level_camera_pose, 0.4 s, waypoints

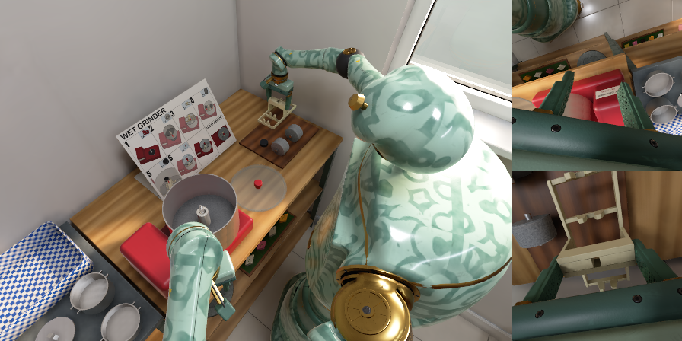R 94 830 1033, 1 100 0, -80 1 61, 86. L -101 657 191, -1 100 -1, -93 -1 -37, 58. Base. Camera 968, 0 78 62, 100 0 0
R523707508501600500420501561086 L475664298499600499407499463058 B500500500

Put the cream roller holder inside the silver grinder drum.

R516692492501600499420501561076
